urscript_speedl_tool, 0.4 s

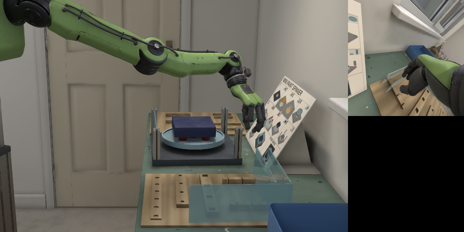R 255 440 1478, 2 100 -5, 54 -5 -84, 24, tips 15 28 124, 24 66 126, 6 66 125, -10 40 66. Base. Camera 627, 0 27 96, 100 -1 0

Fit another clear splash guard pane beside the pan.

speedl(in_tool([0.000, 0.000, 0.000, 0.00, 0.00, 0.00]), a=5)
rq_move(191)
set_thumb([0.000, 0.000, 0.000])
set_index([0.000, 0.000, 0.000])
set_middle([0.000, 0.000, 0.000])
set_ring([0.000, 0.000, 0.000])
set_base([0.000, 0.000, -0.569])
